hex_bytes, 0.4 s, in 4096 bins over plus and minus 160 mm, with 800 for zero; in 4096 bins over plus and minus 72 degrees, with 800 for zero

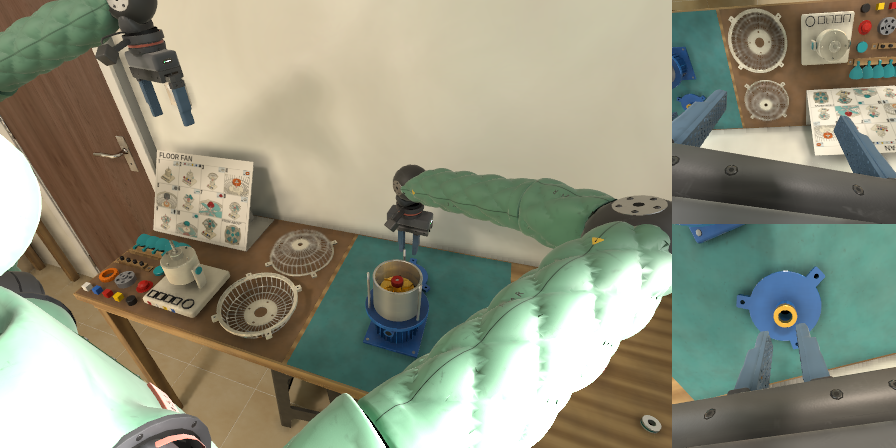R 146 668 775, 0 100 0, -88 0 47, 26. L -358 237 739, 0 100 0, -78 0 63, 110. Base. Camera 1571, -5 59 81, 100 8 0

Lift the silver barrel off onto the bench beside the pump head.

97F81E3C37F67FC910C46800800800800800800000800800800
